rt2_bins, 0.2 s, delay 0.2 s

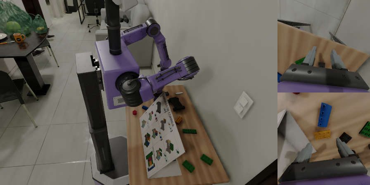R 333 -8 57, 6 -4 -100, 43 90 -1, 80. L 497 249 52, 0 0 -100, 100 -6 0, 48. Base. Camera -88 -759 934, 26 71 -66, 95 -31 3

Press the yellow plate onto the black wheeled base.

0 128 128 127 128 128 128 38 128 128 128 128 128 128 124 128 128 128
